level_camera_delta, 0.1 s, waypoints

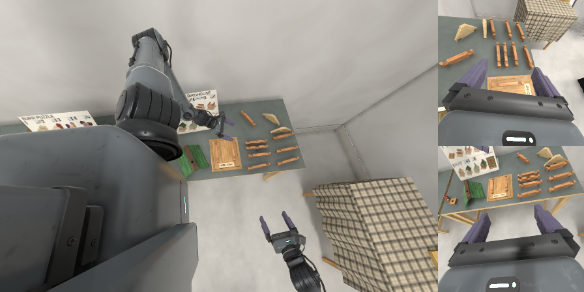R 237 709 -58, -17 58 80, 98 5 17, 94. L 74 776 396, 81 57 -10, -11 -1 -99, 94. Base. Camera 1044, 0 93 37, 100 0 0

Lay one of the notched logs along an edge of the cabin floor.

L500500500500500500460
